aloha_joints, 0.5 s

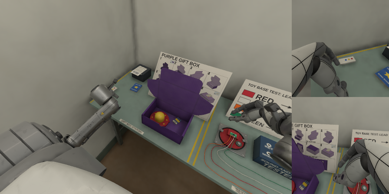R joints 37 47 -43 135 31 -76 95, 572 -80 239, 6 57 -82, 99 -11 0, 10, tips 15 32 135, 16 69 135, 7 47 80, -10 44 71. L joints -8 33 2 121 -7 -82 107, 502 538 90, 58 -5 -81, -8 -100 1, 30, tips 14 -19 123, 16 -82 123, 7 -47 80, -11 -44 71. Torso joints 760. Base. Head 33 46. Camera 122 45 660, 58 38 -72, 54 -84 0
[-0.145, 0.573, 0.027, 2.108, -0.121, -1.428, 1.868, 0.29, 0.014, -0.019, 0.123, 0.016, -0.082, 0.123, 0.007, -0.047, 0.080, -0.011, -0.044, 0.071, 0.654, 0.813, -0.753, 2.360, 0.546, -1.333, 1.655, 0.10, 0.015, 0.032, 0.135, 0.016, 0.069, 0.135, 0.007, 0.047, 0.080, -0.010, 0.044, 0.071, 0.760, 0.000, 0.000, 0.000, 0.575, 0.796]

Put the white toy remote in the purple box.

[-0.100, 0.645, 0.101, 1.823, -0.020, -1.189, 1.832, 0.28, 0.014, -0.019, 0.123, 0.016, -0.082, 0.123, 0.007, -0.047, 0.079, -0.011, -0.044, 0.072, 0.655, 0.813, -0.752, 2.361, 0.548, -1.335, 1.655, 0.10, 0.015, 0.031, 0.135, 0.016, 0.070, 0.136, 0.006, 0.047, 0.079, -0.010, 0.043, 0.071, 0.759, 0.000, 0.000, 0.000, 0.575, 0.796]
